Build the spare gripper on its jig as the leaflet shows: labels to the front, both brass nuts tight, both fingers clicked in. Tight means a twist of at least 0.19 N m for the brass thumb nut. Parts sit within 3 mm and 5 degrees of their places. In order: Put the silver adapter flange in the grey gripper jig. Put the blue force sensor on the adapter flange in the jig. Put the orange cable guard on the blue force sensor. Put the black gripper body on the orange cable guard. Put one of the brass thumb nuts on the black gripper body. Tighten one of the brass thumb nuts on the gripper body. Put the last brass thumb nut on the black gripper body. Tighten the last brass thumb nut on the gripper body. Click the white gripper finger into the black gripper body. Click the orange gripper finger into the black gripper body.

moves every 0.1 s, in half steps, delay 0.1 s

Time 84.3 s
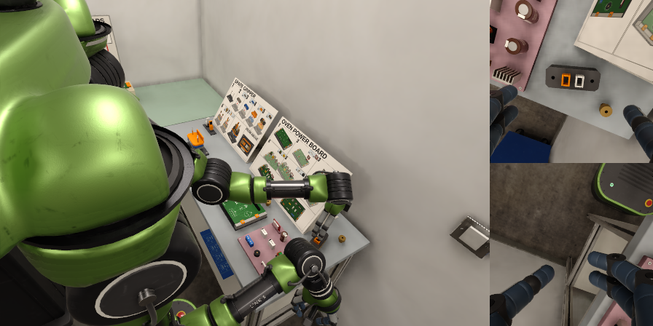C540 R557691319500600500415500553036t500473645i512526647m488526647e469656288 L583679388499600499566501575112t500565645i512436647m488436646e485628381

R496526501e505540503 L496526501e502536500
hold
hold
hold
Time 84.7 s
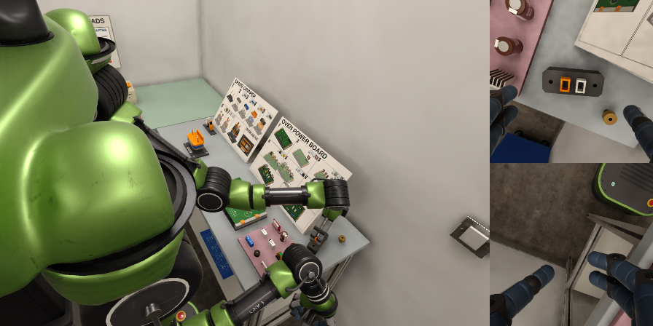C540 R557696319500600500415500553036t500473645i512526647m488526647e469663288 L582685388499600499566501575112t500565645i512436647m488436646e485636381

L498502500
L498508500
L496516503
L494530503
